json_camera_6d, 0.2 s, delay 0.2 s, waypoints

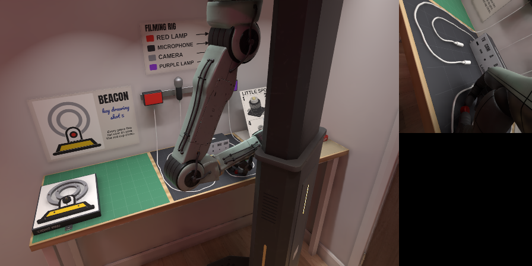R 169 177 1183, 20 73 66, -80 -27 53, 3, tips 22 39 128, 24 71 129, 8 52 86, -13 48 77. Base. Camera 1493, -3 -89 -45
{"arm": {"position": [0.169, 0.177, 1.183], "rotation": [-0.563, 0.631, -0.533, -0.803, -0.266, 0.534], "gripper": 0.003, "thumb": [0.022, 0.039, 0.128], "index": [0.024, 0.071, 0.129], "middle": [0.008, 0.052, 0.086], "ring": [-0.013, 0.048, 0.077]}, "base": [0.000, 0.000, 0.000]}

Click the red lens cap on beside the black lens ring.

{"arm": {"position": [0.169, 0.165, 1.177], "rotation": [-0.563, 0.630, -0.535, -0.803, -0.266, 0.533], "gripper": 0.000, "thumb": [0.022, 0.041, 0.128], "index": [0.024, 0.069, 0.129], "middle": [0.008, 0.052, 0.081], "ring": [-0.013, 0.050, 0.072]}, "base": [0.000, 0.000, 0.001]}
